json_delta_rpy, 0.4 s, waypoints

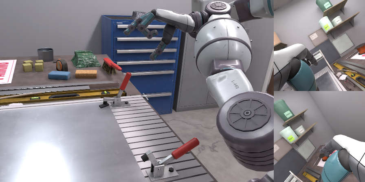R 443 -506 572, 85 34 -39, 38 -93 1, 119, tips 21 -14 152, 30 130 154, 6 130 155. L 520 -352 216, 65 -13 -75, -73 14 -67, 67, tips 21 2 153, 21 -118 155, 9 -55 93. Camera 785 375 354, -31 -88 -37, -95 31 5

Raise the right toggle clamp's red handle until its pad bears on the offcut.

{"done": true}
